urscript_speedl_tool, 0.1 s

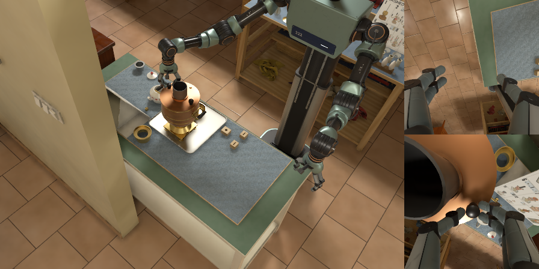R -120 1354 1354, 0 100 0, -100 0 -2, 23, tips 0 -20 145, 12 20 147, -12 20 146. L 468 1283 767, 0 100 -1, -57 1 82, 92, tips 0 55 145, 12 -55 146, -12 -54 147. Base. Camera 1664, 3 80 61, 100 -4 0

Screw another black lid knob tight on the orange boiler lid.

speedl(in_tool([-0.001, -0.005, -0.002, -0.04, 0.03, -0.92]), a=5) # right
rq_move(205) # right
set_thumb([0.000, -0.018, 0.001]) # right
set_index([0.000, 0.000, 0.000]) # right
set_middle([0.000, 0.000, 0.000]) # right
speedl(in_tool([0.000, 0.000, 0.000, 0.00, 0.00, 0.00]), a=5) # left
rq_move(69) # left
set_thumb([0.000, 0.000, 0.000]) # left
set_index([0.000, 0.000, 0.000]) # left
set_middle([0.000, 0.000, 0.000]) # left
set_base([0.000, 0.000, 0.00])
